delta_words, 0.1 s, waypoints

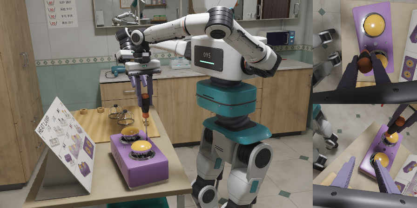R -89 318 1318, 28 82 -50, -75 -14 -65, 50. L -59 350 1126, 1 100 -1, -94 1 -34, 31. Base. Camera 625, -1 30 95, 100 4 0

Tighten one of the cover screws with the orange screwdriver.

R down 1 L down 8 cw 1 close 31 B500500499
